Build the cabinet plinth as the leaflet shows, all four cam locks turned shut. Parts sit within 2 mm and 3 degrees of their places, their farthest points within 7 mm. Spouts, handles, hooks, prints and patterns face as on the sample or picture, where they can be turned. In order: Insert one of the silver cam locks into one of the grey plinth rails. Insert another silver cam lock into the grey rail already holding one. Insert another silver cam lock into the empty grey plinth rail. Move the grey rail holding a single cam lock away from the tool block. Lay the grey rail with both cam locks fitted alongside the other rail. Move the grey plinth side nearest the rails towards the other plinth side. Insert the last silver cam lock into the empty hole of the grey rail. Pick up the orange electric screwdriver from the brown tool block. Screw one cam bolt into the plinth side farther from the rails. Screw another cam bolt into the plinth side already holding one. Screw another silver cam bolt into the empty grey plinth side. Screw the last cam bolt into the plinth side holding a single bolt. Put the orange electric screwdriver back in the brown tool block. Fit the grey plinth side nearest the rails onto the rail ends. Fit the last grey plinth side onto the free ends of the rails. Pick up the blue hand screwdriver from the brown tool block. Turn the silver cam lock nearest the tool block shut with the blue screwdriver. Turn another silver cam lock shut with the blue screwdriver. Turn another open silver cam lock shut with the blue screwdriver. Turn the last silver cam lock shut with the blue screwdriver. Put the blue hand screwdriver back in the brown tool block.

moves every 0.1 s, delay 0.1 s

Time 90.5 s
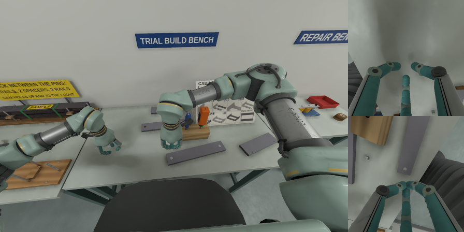C545 R500617319500600500501500400000t500493647i507504647m494504647e569542328 L420641329501600500452500588027t500522647i519489647m481489647e375580275

B494455475
Rm505498497 B492445469
B491439465
L501498498 B491436464
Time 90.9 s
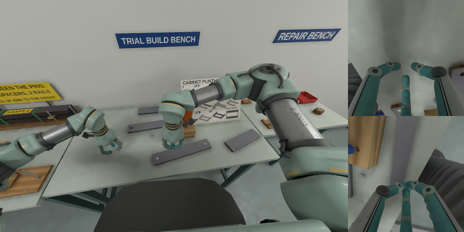C545 R501617319500600500501500400000t500493647i507504647m494504647e575542326 L422640328500600500452500588027t500522647i519489647m481489647e380580277

B491437464
B491441466
B492448470
B494458475
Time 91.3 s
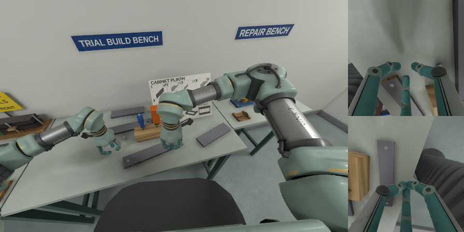C545 R499617319500600500501500400000t500493647i507504647m493505647e570542327 L419640328500600500452500588027t500522647i519489647m481489647e376580275

B496470482
Rt500503498 B498483490
Ri495498498
hold
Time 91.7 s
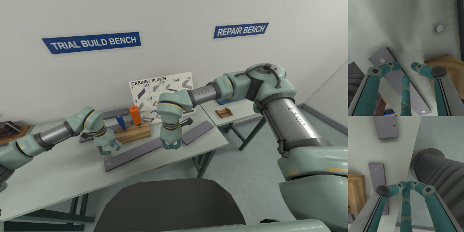C545 R498617319499600501501501400000t500493647i507504647m493505647e565542328 L419640329499600500452500588027t500522647i519489647m481489647e371580275

hold
Ri495498497
hold
hold
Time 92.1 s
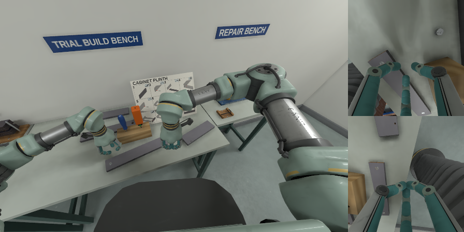C545 R500617319500600500501500400000t500493646i506504647m493505647e569542328 L421641328501600500452500588027t500522647i519489647m481489647e376580275

hold
hold
hold
hold
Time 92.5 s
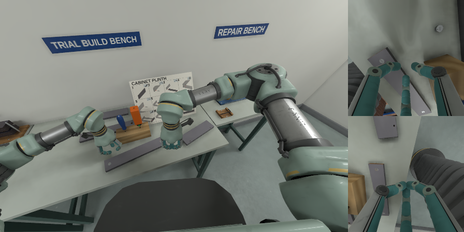C545 R500617319500600501501501400000t500493646i507504647m494504647e567542328 L420640329500600500452500588027t500522647i519489647m481489647e374580275

hold
hold
hold
L500499498
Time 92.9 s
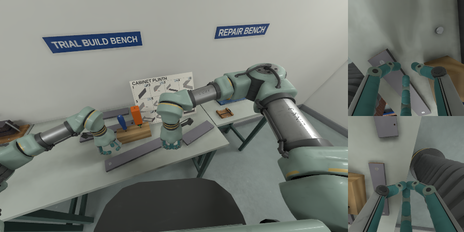C545 R500617319500600501501501400000t500493646i507504647m494505647e568542328 L420641328500600500452500588027t500522647i519489647m481489647e374580275

L499499497
L500499499
L503499501500501501500
Rt500504498 L504499502
